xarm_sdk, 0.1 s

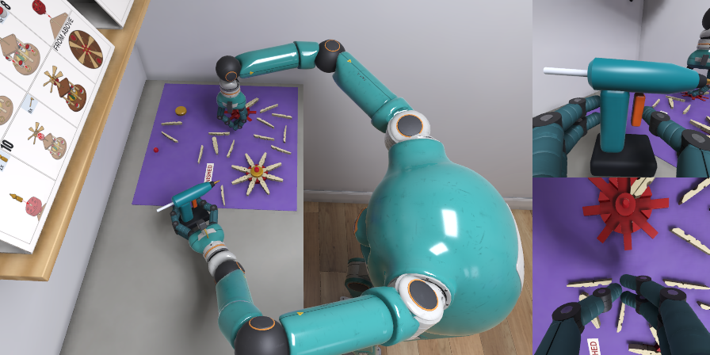R 600 -344 49, 1 -1 -100, -99 -13 -1, 0, tips 0 -8 144, 12 7 146, -12 6 146. L 630 27 116, 67 -74 -8, -74 -67 -2, 46, tips 0 32 146, 12 -31 147, -12 -31 147. Base. Camera 311 537 1067, 11 -56 -82, -98 -19 -1
right.set_servo_cartesian([600.1, -343.8, 49.4, -179.2, -0.5, -82.5])
right.set_gripper_position(0)
right.move_thumb(0.0, -7.8, 144.5)
right.move_index(11.5, 6.6, 145.7)
right.move_middle(-11.5, 6.1, 146.0)
left.set_servo_cartesian([629.8, 27.3, 115.5, -169.6, -85.2, -58.0])
left.set_gripper_position(311)
left.move_thumb(0.0, 32.2, 145.6)
left.move_index(11.5, -30.8, 147.0)
left.move_middle(-11.5, -31.2, 147.2)
base.move(0.0, 0.0, 0.0)

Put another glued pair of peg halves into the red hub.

right.set_servo_cartesian([622.7, -305.4, 52.4, -179.7, -0.5, -75.0])
right.set_gripper_position(142)
right.move_thumb(0.0, -19.4, 145.5)
right.move_index(11.5, 18.3, 146.6)
right.move_middle(-11.5, 19.0, 146.9)
left.set_servo_cartesian([629.9, 27.6, 115.9, -169.9, -85.2, -57.8])
left.set_gripper_position(209)
left.move_thumb(0.0, 26.9, 144.6)
left.move_index(11.5, -26.6, 146.5)
left.move_middle(-11.5, -26.9, 146.8)
